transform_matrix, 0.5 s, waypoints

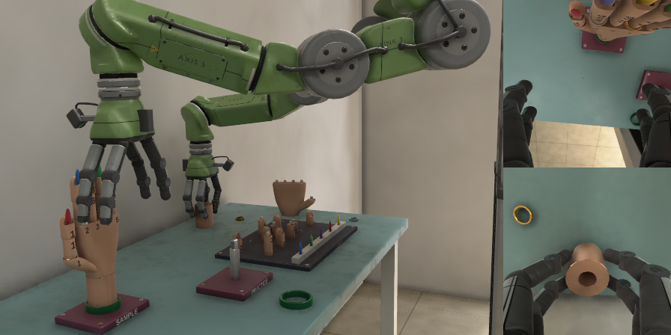R 629 -207 844, 0 0 -100, 0 100 0, 36, tips 18 -26 147, 18 27 147, -18 27 147, -18 -27 147. L 437 381 1011, 0 0 -100, 0 -100 0, 126, tips 18 74 147, 18 -74 147, -18 -74 147, -18 74 147. Base. Camera -38 1029 1185, 39 -91 -16, -92 -39 -3
right matrix: -1.000 0.000 -0.002 0.629 0.000 1.000 0.000 -0.207 0.002 0.000 -1.000 0.844; gripper: 0.036; thumb: 0.018 -0.026 0.147; index: 0.018 0.027 0.147; middle: -0.018 0.027 0.147; ring: -0.018 -0.027 0.147
left matrix: 1.000 0.000 -0.001 0.437 0.000 -1.000 0.000 0.381 -0.001 0.000 -1.000 1.011; gripper: 0.126; thumb: 0.018 0.074 0.147; index: 0.018 -0.074 0.147; middle: -0.018 -0.074 0.147; ring: -0.018 0.074 0.147
base: 0.000 0.000 0.000

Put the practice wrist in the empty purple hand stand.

right matrix: -1.000 0.000 -0.002 0.628 0.000 1.000 0.001 -0.207 0.002 0.001 -1.000 0.844; gripper: 0.013; thumb: 0.018 -0.008 0.142; index: 0.018 0.004 0.140; middle: -0.018 0.004 0.140; ring: -0.018 -0.004 0.140
